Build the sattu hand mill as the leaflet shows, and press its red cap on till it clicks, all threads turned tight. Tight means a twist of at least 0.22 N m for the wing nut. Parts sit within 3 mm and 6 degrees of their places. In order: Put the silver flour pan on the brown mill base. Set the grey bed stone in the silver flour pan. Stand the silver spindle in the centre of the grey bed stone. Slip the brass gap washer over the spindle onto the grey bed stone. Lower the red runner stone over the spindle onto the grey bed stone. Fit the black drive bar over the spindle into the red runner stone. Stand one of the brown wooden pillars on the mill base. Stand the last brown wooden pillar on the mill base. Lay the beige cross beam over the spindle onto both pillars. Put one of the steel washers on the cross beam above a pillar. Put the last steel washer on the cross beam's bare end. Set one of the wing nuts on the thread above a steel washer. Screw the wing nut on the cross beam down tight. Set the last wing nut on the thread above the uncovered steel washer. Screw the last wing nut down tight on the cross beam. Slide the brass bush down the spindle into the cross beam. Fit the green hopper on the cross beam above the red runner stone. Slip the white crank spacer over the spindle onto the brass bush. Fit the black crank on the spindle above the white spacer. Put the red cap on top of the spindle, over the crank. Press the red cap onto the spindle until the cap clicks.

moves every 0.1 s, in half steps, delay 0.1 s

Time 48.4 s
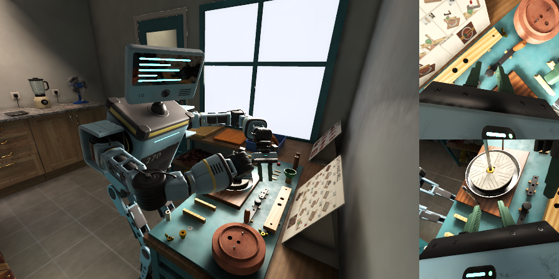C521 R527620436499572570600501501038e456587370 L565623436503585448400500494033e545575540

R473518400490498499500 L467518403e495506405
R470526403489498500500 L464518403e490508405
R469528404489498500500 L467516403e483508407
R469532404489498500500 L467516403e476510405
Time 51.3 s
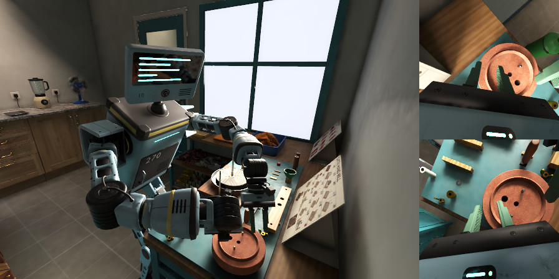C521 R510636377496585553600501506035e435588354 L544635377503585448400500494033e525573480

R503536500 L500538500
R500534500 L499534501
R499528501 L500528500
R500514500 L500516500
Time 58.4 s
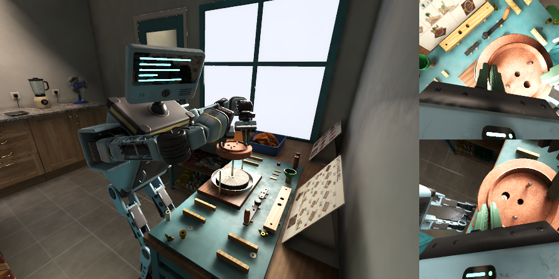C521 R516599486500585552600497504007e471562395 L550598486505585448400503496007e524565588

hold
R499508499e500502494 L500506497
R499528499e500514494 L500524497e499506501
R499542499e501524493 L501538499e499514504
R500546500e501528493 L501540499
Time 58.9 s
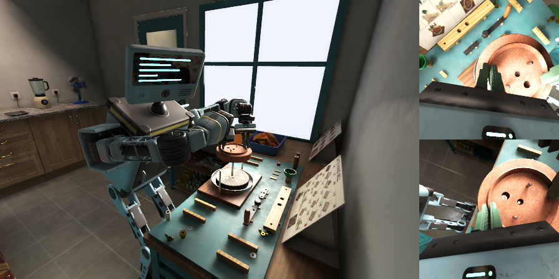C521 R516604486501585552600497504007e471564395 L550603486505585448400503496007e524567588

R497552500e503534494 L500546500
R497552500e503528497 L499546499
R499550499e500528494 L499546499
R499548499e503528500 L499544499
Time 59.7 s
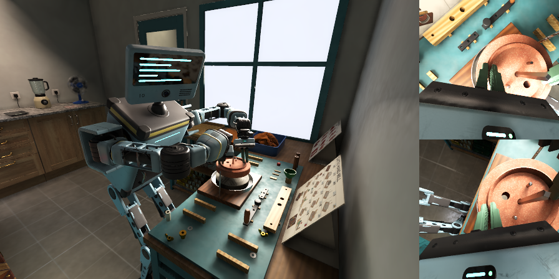C521 R516626486501585552600497504007e472575393 L550624486505585448400503496007e524573589

hold
hold
R499494501 L500492500
R499494501501498501500 L500494500
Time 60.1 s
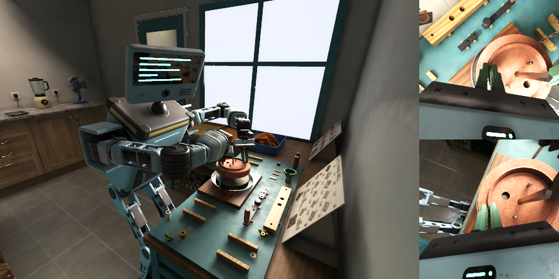C521 R516626486501585552600497504007e472576393 L550624486505585448400504496007e524572589

L500496500499498501500
R497496500 L500496500
R497500500503498500500 L499498499
R497504500 L499502499
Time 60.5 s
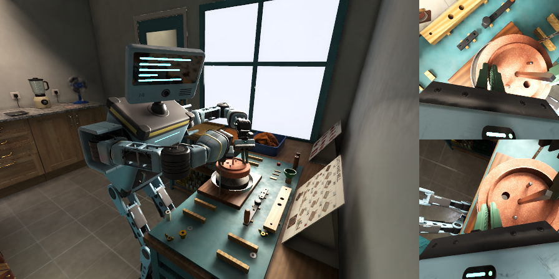C521 R516626486500585552600498504007e472576394 L550625486504585448400502496007e524573589

R499506501 L500504500
R499506501 L500504500
R499502501 L499500499
hold
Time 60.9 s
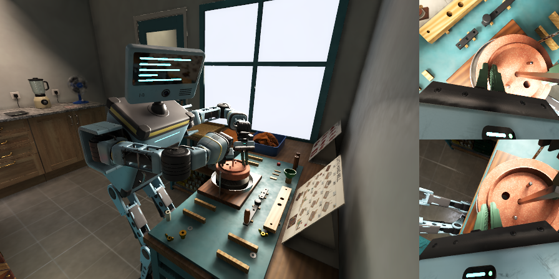C521 R516629486499585552600499504007e472578394 L550628486504585448400502496007e524573588

hold
hold
R499504499 L500502497
R499514499 L500512497
R499520501 L499518499
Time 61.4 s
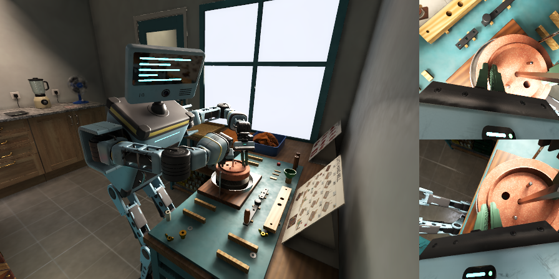C521 R516630486499585552600499504007e472578394 L550629486504585448400502496007e525573588

R499518501 L499516499499500499500
R497514500 L499512499
R497508500 L499506499
R499500501
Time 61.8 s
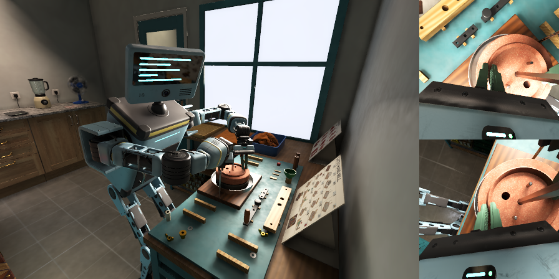C521 R516636486499585552600499504007e472581394 L550634486504585448400502496007e525575588

L500494500
hold
hold
R499502504501498499525 L499498499500498500525
hold
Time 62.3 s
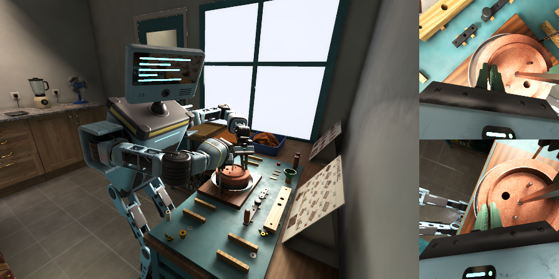C521 R516636486499585552600499503007e472582394 L550635486504585448400502496007e525575588

hold
L500502503
R501504496
hold
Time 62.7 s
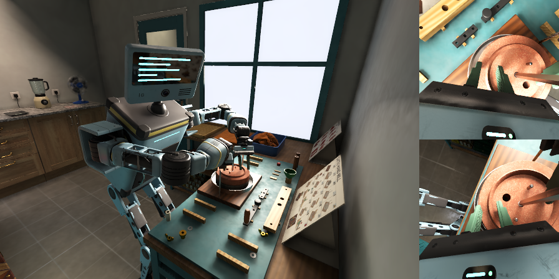C521 R516636487499585553600498504032e472582394 L550635486505585447400502495032e525575587

R500492492 L500488500
R500474480 L500466500
R501450465500504500503 L520448497500498500504
R503432446499512501503e479454456 L551440491500494500500
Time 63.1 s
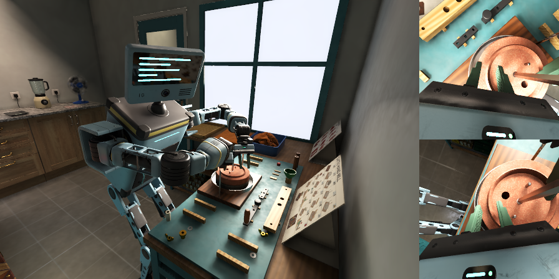C521 R516634484499585553600498504032e471581393 L550631486504585448400502495032e525574588

R507426434499518501500e472448449 L579450486501492501508e527474467
R510432422497518500500e466454449 L595466481501490501500e528472455
R512442414497518500503 L605480480503490500504
R515458408499518501500 L606490481503490500500
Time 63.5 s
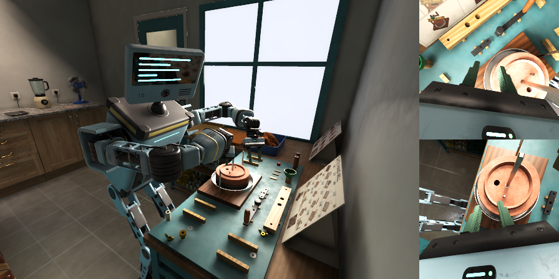C521 R517618470505585552600498493035e465571382 L566620483507585448401501489041e529569581

R518474402499518501500 L606494481500490500505
R521490397499518501500 L607496480500490500500
R524506397499518501505 L605498480503492500500
R525520398497518503500 L600498481503492500500e529494422
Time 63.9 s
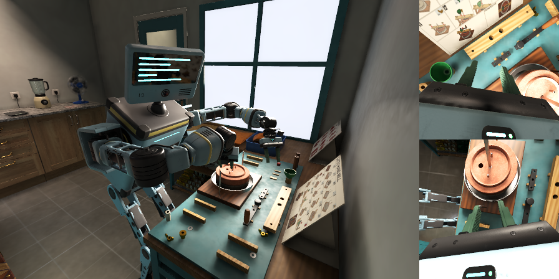C521 R521612449512586550598499479038e456568371 L589619479509586450402500482050e537568568

R525530401497518503500 L585500486500492500500
R525536404499518501500e474516475 L562498491501494499500
R525538404497518500503e474512477 L535500496501496499500
R525538404497518500500 L514500497
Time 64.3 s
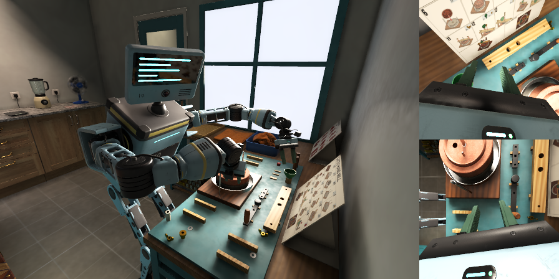C521 R527618426517587547594500465043e450572364 L608618475511586451403500478050e542568552

R522538407499518501500
R522536412499518501500
R520530426499514501500
R514520446499510501500
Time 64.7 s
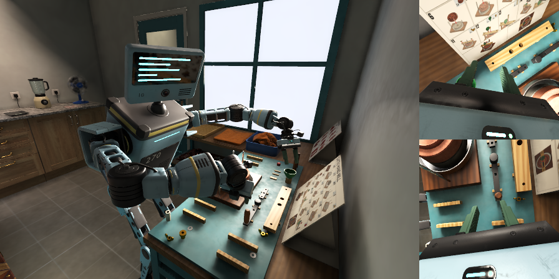C521 R532627406522588543588501453046e446576360 L609618475512587451403500477050e543568550

R507512470499506501500
R503504489
hold
hold
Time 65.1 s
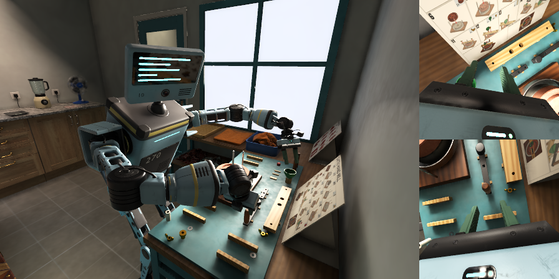C521 R534630398524588541586501448046e446578360 L609618475512587451403500477050e543568550

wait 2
B500501500
B500504500
B500507500
B500511500
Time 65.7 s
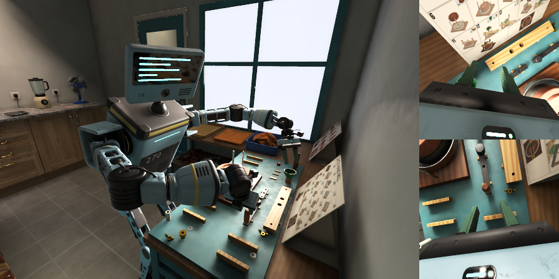C521 R535630399524588541586501449046e446578361 L610618476512587451403500477050e543568551

B500516500
B500519500
B500522500
B499525500
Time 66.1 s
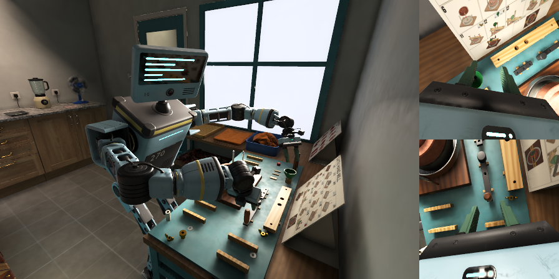C521 R539630405524588541586501449046e449578366 L614618482512587451403500477050e546568556

B499528500
B500531500
B500533500
B500534499
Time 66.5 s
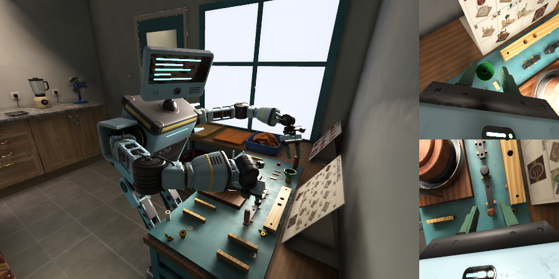C521 R545629416524588541586501449046e456578377 L620618493512587451403500477050e553568567

B500535499
B500537500
B499538500
B499538500
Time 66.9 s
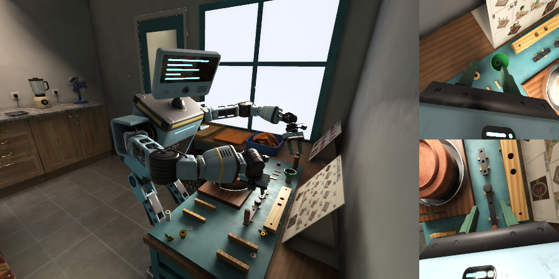C521 R553630430524588541586501448046e464578390 L629618506512587451403500477050e561568580

B500537500
B500536500
B500535500
B500535500
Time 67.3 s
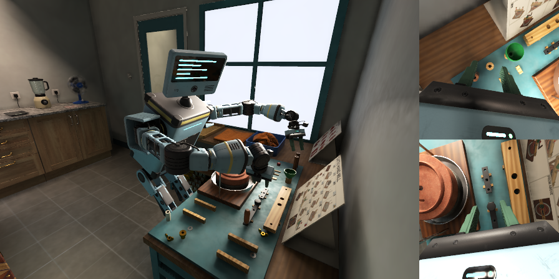C521 R562630444524588541586501448046e472578404 L637618520512587451403500477050e570568594

B500533500
B500530499
B500527499
B499525500
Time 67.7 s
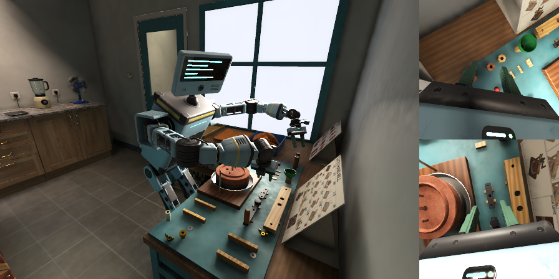C521 R570630456524588541586501448046e480578417 L645618533512586451403500477050e578568607

B499522500
B500518500
B500515500
B500511500
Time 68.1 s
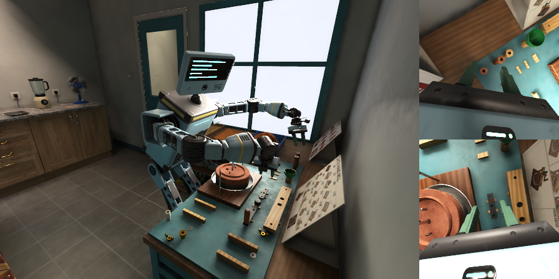C521 R574629464524588541586501448046e485578425 L650618541512586451403500477050e583568615

B500507500
B500503500
hold
hold
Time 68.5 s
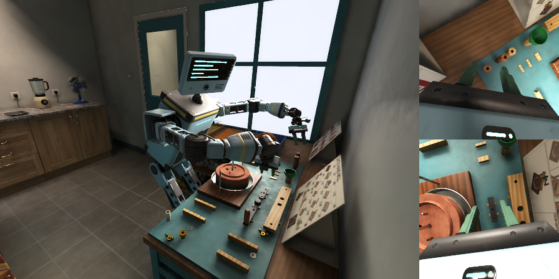C521 R576629466524588541586501448046e487578428 L651618543512586451403500477050e585568618

hold
hold
R499520499 L499524499
R494542497 L499548496
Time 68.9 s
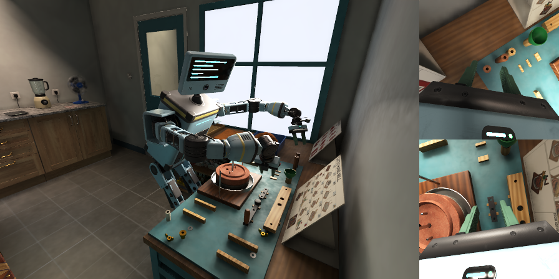C521 R576630466524588541586501448046e487578428 L651618542512586451403500477050e584568618

R496566496500502500500 L499566496501502501500
R497578497 L500568497
R499578499499502501500 L500560500
R500568500497502500500 L500542500
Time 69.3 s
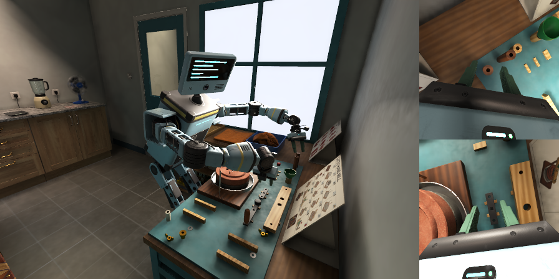C521 R574645465524588541585501447046e486585428 L651633542511587452402500478050e585574617

R499552501 L500522500
R499538499
R500520500
hold
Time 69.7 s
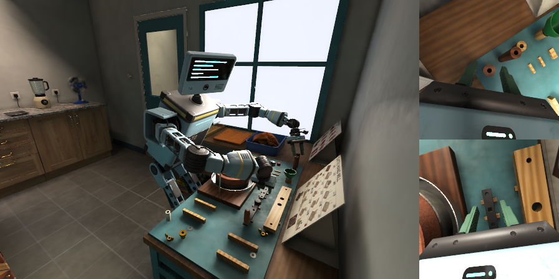C521 R574656465524589540585501447046e487591429 L651637542511587452402500478050e585577616

hold
hold
R499510499
R499520499500500500460
R500518500500500500460
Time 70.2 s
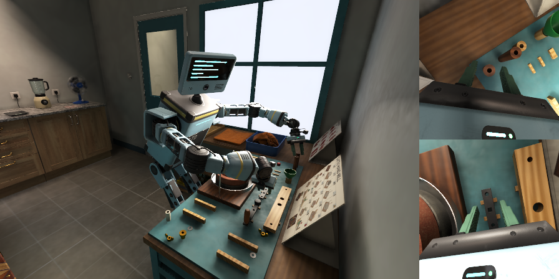C521 R574656465524589539585500447046e487592429 L651637542511587452402500478050e585577616

R500506500500500500460
hold
hold
hold
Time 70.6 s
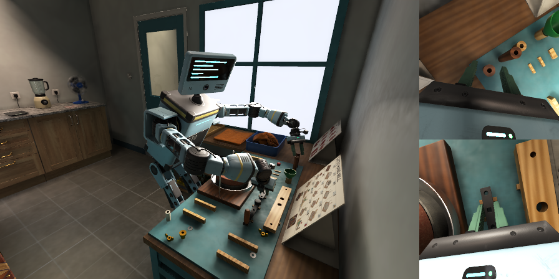C521 R574659465524589540585501447022e487593430 L651637542511587452402500478050e585577616

R500496500
R500478500
R500454500
R497430503e496458490
R493412504500498500500e493450487
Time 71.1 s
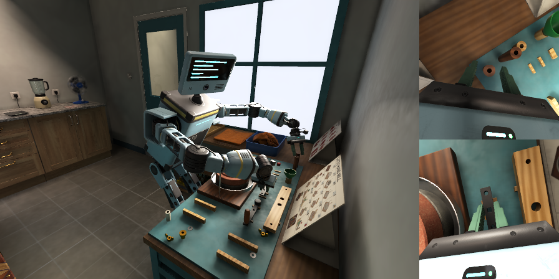C521 R574652465524589539585500447022e486590429 L651637542511587452402500478050e585577616

R486402506e489450486
R480404511501498501500e483452486
R473404516e480450486
R463410520500498500500e477454486
